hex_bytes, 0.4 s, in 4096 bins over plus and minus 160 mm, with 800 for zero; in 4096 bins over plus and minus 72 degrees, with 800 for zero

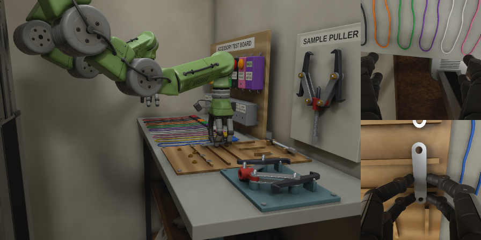R 131 243 898, 0 100 0, -24 0 97, 16, tips 18 -16 146, 18 15 146, -18 15 146, -18 -16 146. L -137 140 1201, 0 100 0, 31 0 -95, 126, tips 18 74 147, 18 -74 147, -18 -74 147, -18 74 147. Base. Camera 259, 0 18 98, 100 1 0

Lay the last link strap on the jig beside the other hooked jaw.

804642703804804796FED8008008008008008008008008008008008008037FC803800800800000800800800800800800800800800800800800800800800
